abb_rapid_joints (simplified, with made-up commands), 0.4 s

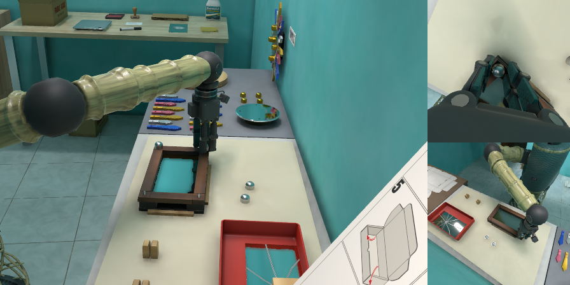R joints 113 9 72 72 -65 -85 -148, 835 115 80, 0 -1 -100, 44 -90 1, 31. Torso joints 405. Base. Camera 866 -1093 694, 0 89 -45, 100 2 3
MoveAbsJ [112.6,9.3,72.1,72.2,-64.8,-84.9,-147.8], v10, fine, tool0;
g_MoveTo 31.0;
Set_torso [405.4];
Set_base [0.0,0.0,0.0];

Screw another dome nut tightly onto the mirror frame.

MoveAbsJ [117.2,7.6,64.3,72.0,-57.1,-80.2,-115.3], v80, fine, tool0;
g_MoveTo 18.0;
